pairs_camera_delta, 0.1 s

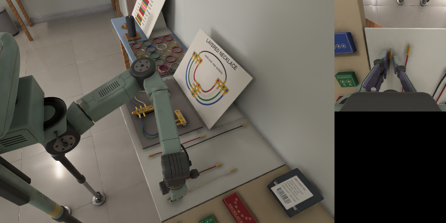R 25 306 750, 2 64 77, -39 -70 60, 14. Base. Camera 1593, -2 -64 -77

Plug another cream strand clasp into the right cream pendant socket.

position x=+0 y=+2 z=+4 rotation rx=+0.0 ry=+0.1 rz=-0.1 | base forward=+0 left=+0 turn_left=+0.0
